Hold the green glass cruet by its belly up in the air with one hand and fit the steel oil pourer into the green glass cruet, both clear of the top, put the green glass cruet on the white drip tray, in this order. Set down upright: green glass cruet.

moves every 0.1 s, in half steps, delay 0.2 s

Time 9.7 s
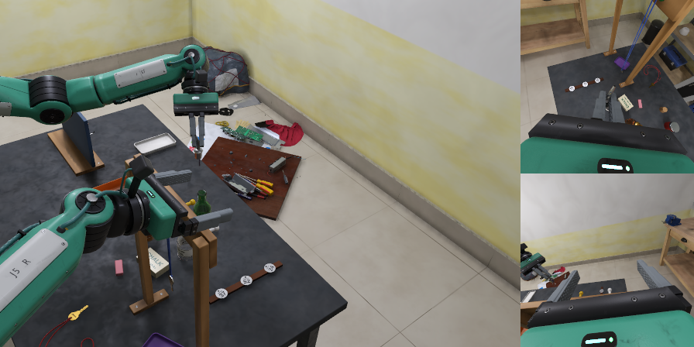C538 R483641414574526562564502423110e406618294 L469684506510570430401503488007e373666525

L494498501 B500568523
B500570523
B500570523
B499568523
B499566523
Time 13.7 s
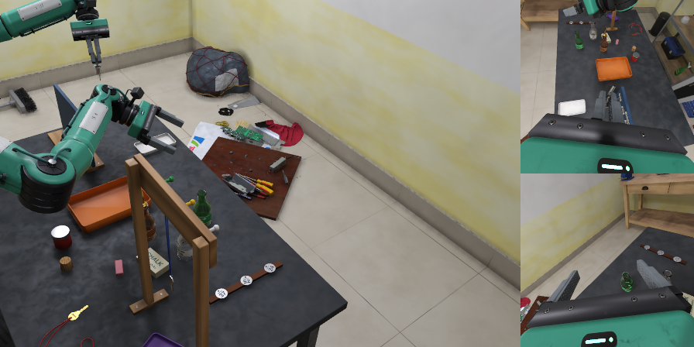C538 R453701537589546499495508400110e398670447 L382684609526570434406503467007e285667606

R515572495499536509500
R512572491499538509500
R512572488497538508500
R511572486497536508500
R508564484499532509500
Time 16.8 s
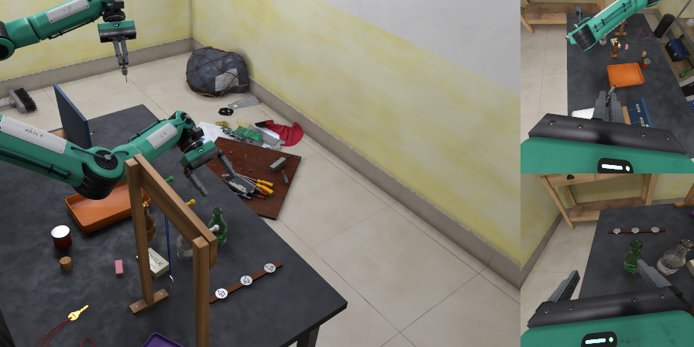C538 R484738532562557447435500424110e413687477 L403684608526570434406503467007e307667605

hold
hold
hold
hold
hold
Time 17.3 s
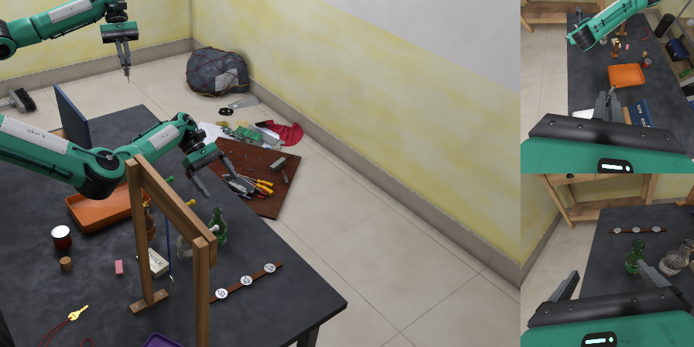C538 R485739532562558447435500424110e414687477 L404684607525571434406503467007e307667605

R497498501e513478510
R497494501e521458511
Re523454512
Re518458516
R497496501e517458518
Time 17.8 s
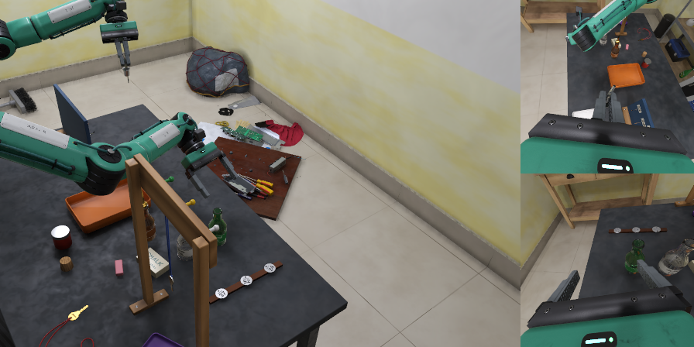C538 R485739532562557447435500424110e416683478 L404684607525570434406503467007e307667605

Re515458521
Re512458522
Re511458523
Re509462527
R496496502e507460528
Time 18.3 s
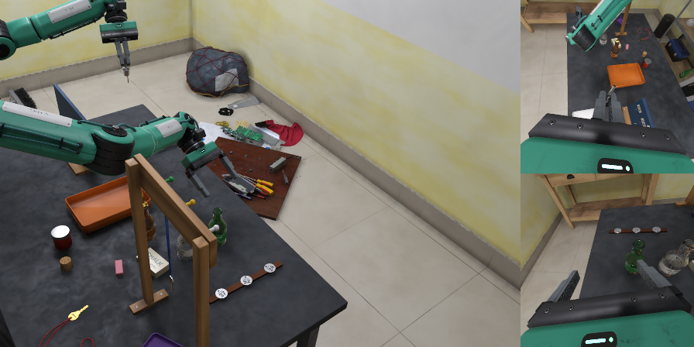C538 R485739532562557446435500424110e421671480 L404684607525570434406503467007e307667605

Re504460531
Re502460532
R497494501e501460533
R497494501501500498500e499470528
Re497486520
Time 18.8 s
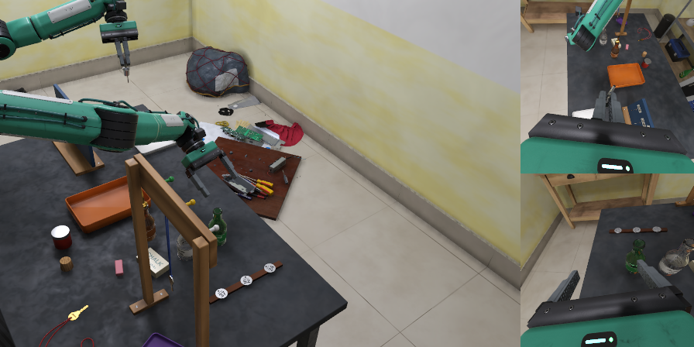C538 R485739532562557446435500424110e424659486 L404684607525570434406503467007e307667605

hold
hold
hold
R484510476500514500470
R471526452500528500500
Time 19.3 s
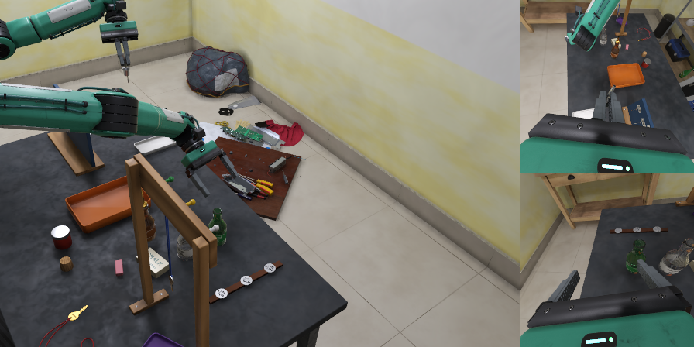C538 R485739532562557447435500424110e424654489 L404684607525570434406503467007e307667605

R469536441501534503500
R471540437501534503500
R484550434500526500500
R501558434500516500500
R512558442
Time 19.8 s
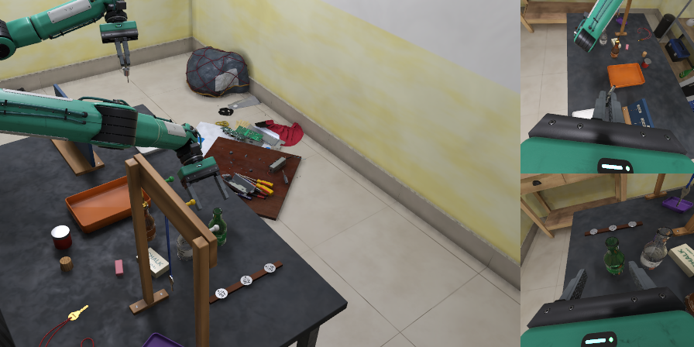C538 R479746520547558434419500442080e424660487 L404684607525570434406503467007e307667605

R519550453
R518536464
R510524476
R503512488
hold
